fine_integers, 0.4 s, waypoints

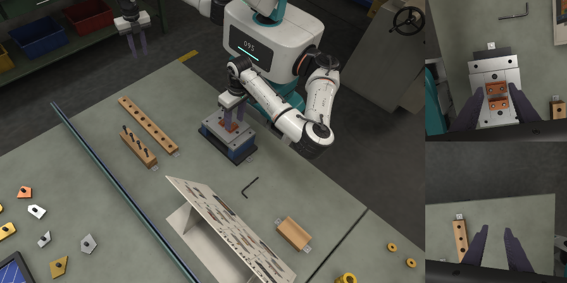R 357 -418 187, 1 0 -100, -97 23 -1, 34. L 300 97 145, 0 0 -100, 100 0 0, 53. Base. Camera 820 542 983, -39 -42 -82, -74 67 1
35703,-41789,18703,-19422,24589,-14,3416,30007,9660,14542,22150,22244,51,5289,0,0,0

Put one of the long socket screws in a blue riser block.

46530,-32091,16356,-20617,23589,-8,3404,31133,21856,17370,22164,22246,41,5289,-3,1,0
